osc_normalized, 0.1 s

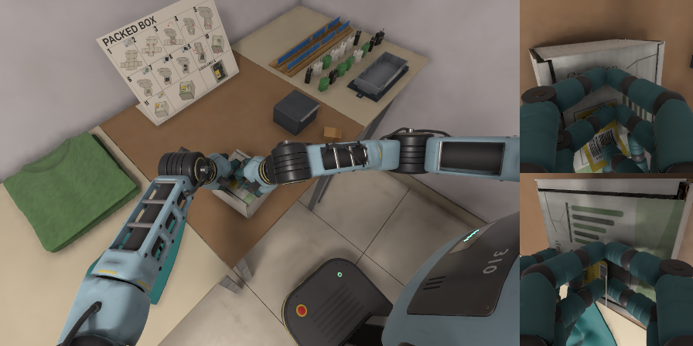R 501 97 105, 52 14 -84, -81 -24 -54, 0, tips 19 -7 129, 19 6 128, -19 6 128, -19 -7 128. L 555 127 102, 25 -45 -86, 17 -85 50, 0, tips 18 6 131, 19 -6 130, -19 1 128, -19 14 130. Base. Camera 233 244 654, 41 -29 -86, -61 -79 -2

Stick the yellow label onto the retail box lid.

[0.000, 0.000, 0.000, 0.000, 0.000, 0.000, 0.98, 0.000, 0.000, 0.000, 0.000, 0.000, 0.000, 0.000, 0.000, 0.000, 0.000, 0.000, 0.000, 0.000, 0.000, 0.000, 0.000, 0.000, 0.000, 1.00, 0.000, 0.000, 0.000, 0.000, 0.000, 0.000, 0.000, 0.000, 0.000, 0.000, 0.000, 0.000, 0.000, 0.000, 0.000]
